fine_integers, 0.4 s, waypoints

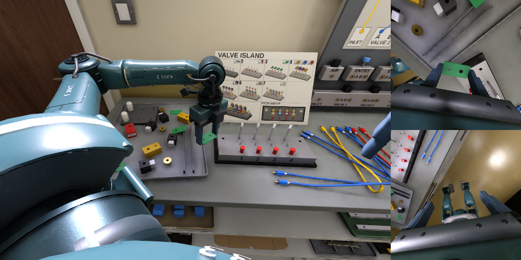R 349 -51 1206, 0 0 -100, 0 -100 0, 110. L 393 318 999, 0 0 -100, 100 -6 0, 59. Base. Head 46 40. Camera 89 61 1355, 54 55 -64, 72 -70 0
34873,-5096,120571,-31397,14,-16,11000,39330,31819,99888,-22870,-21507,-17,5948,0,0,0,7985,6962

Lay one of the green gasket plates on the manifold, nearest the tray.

34867,-5099,120578,-31391,14,-11,11000,46248,27971,104529,-16789,-26611,-96,4954,0,-1,0,7965,6962
